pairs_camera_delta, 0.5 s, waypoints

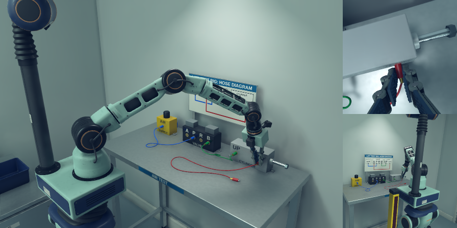R 398 214 1330, 25 79 56, 72 23 -65, 12. Base. Camera 738, -2 -94 -35

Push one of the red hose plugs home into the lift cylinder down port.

position x=-1 y=+1 z=-1 rotation rx=-0.7 ry=-0.2 rz=+0.6 grip=+17 | base forward=+0 left=+0 turn_left=+0.0
